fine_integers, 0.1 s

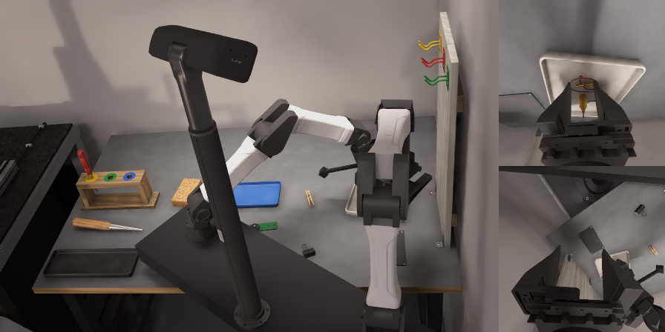R 302 -144 245, -3 0 -100, 3 100 0, 75. L 492 66 23, 15 -19 -97, 81 59 0, 41. Camera -567 -780 1263, 49 62 -61, 69 -71 -17
30179,-14416,24549,-522,-31128,43,7500,49190,6625,2346,13206,26013,-1578,4090

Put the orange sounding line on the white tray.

30171,-14417,24552,-521,-31128,43,7500,48459,7029,4753,13327,26268,-1577,6303
